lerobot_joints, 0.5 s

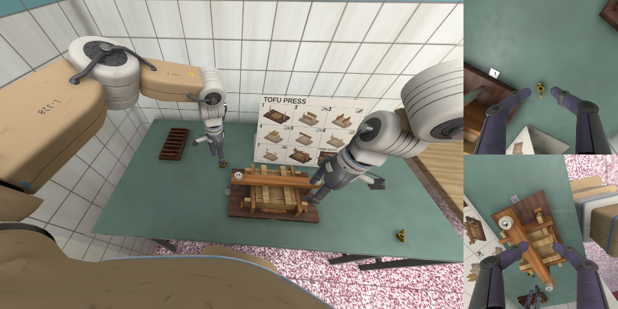R joints 111 26 -108 119 -65 8 18, 348 -148 179, 5 15 -99, -96 27 -1, 39, tips 0 -28 146, 0 28 147. L joints 96 9 -118 69 -66 15 16, 458 173 81, -2 0 -100, 72 70 -1, 31, tips 0 24 146, 0 -24 147. Torso joints 533. Base. Head 14 52. Camera 94 18 596, 60 15 -79, 25 -97 0
{"right_j1.pos": 110.7, "right_j2.pos": 26.0, "right_j3.pos": -108.1, "right_j4.pos": 118.5, "right_j5.pos": -65.1, "right_j6.pos": 8.0, "right_j7.pos": 18.1, "right_grip.pos": 31, "right_thumb_x.pos": 0.0, "right_thumb_y.pos": -28.4, "right_thumb_z.pos": 146.3, "right_index_x.pos": 0.0, "right_index_y.pos": 27.6, "right_index_z.pos": 146.5, "left_j1.pos": 95.7, "left_j2.pos": 8.8, "left_j3.pos": -118.1, "left_j4.pos": 68.6, "left_j5.pos": -66.4, "left_j6.pos": 14.8, "left_j7.pos": 15.8, "left_grip.pos": 25, "left_thumb_x.pos": 0.0, "left_thumb_y.pos": 24.4, "left_thumb_z.pos": 146.4, "left_index_x.pos": 0.0, "left_index_y.pos": -23.7, "left_index_z.pos": 146.9, "t1.pos": 532.9, "forward.pos": 0.0, "left.pos": 0.0, "turn_left.pos": 0.0, "pan.pos": 14.2, "tilt.pos": 51.6}

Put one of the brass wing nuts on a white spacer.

{"right_j1.pos": 115.1, "right_j2.pos": 43.6, "right_j3.pos": -114.1, "right_j4.pos": 123.4, "right_j5.pos": -71.5, "right_j6.pos": 10.3, "right_j7.pos": 3.6, "right_grip.pos": 31, "right_thumb_x.pos": 0.0, "right_thumb_y.pos": -28.2, "right_thumb_z.pos": 146.2, "right_index_x.pos": 0.0, "right_index_y.pos": 27.4, "right_index_z.pos": 146.5, "left_j1.pos": 90.3, "left_j2.pos": 2.1, "left_j3.pos": -120.5, "left_j4.pos": 55.7, "left_j5.pos": -63.6, "left_j6.pos": 16.5, "left_j7.pos": 15.8, "left_grip.pos": 26, "left_thumb_x.pos": 0.0, "left_thumb_y.pos": 24.8, "left_thumb_z.pos": 146.5, "left_index_x.pos": 0.0, "left_index_y.pos": -24.5, "left_index_z.pos": 147.0, "t1.pos": 533.5, "forward.pos": 0.0, "left.pos": 0.0, "turn_left.pos": 0.0, "pan.pos": 14.2, "tilt.pos": 51.6}
